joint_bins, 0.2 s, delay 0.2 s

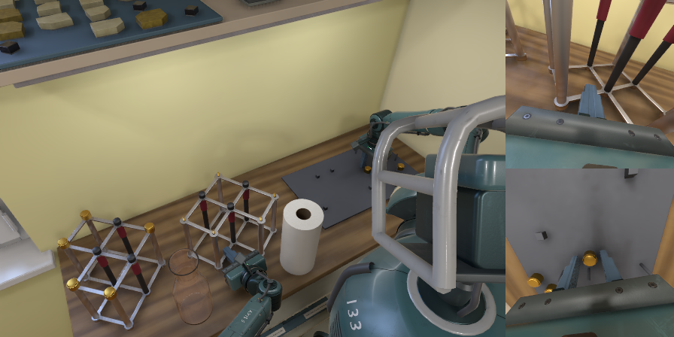R joints 57 93 -94 66 -72 58 -99, 259 -695 26, 0 -1 -100, 92 -40 0, 39. L joints 54 1 -107 78 -26 -62 -75, 494 -144 26, 88 -39 -29, -40 -91 1, 0. Torso joints 326. Base. Camera 123 308 906, 38 -62 -69, -85 -52 -1

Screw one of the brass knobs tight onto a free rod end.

128 126 128 126 129 127 127 33 128 128 128 128 128 128 128 0 128 128 128 128
